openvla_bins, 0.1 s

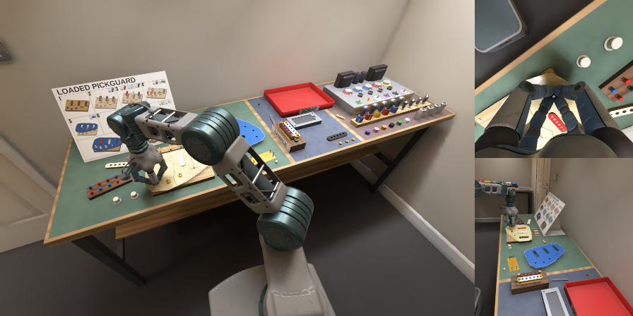R -306 78 755, -1 69 73, -55 -61 57, 8, tips 0 -14 157, 13 0 158, 0 13 158, -12 0 157. Base. Head -13 47. Camera 647, 0 -69 -73

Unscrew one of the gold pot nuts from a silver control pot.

128 128 128 128 98 95 0 128 128 128 128 128 128 128 128 128 128 128 128 128 128 128 128 128
